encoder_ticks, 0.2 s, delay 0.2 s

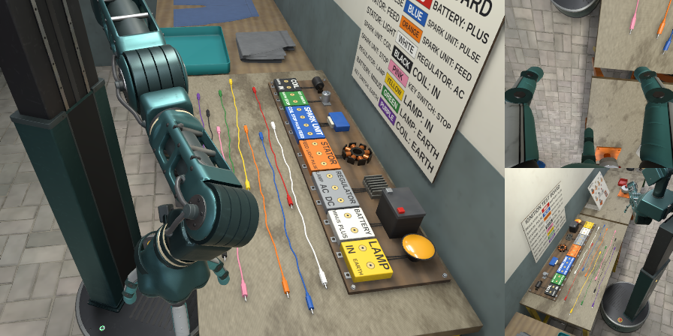R joints 49 69 20 -32 -115 -56, 402 -445 205, 0 0 -100, 100 0 0, 148, tips 0 -84 153, 73 42 153, -73 42 153. Torso joints 746. Base. Camera 577 -722 755, -19 74 -65, 96 27 3
2601,2838,2277,1683,741,1414,148,0,-84,153,73,42,153,-73,42,153,746,0,0,2048

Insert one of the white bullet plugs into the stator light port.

2601,2831,2296,1681,732,1408,148,0,-84,153,73,42,153,-73,42,153,746,0,0,2198
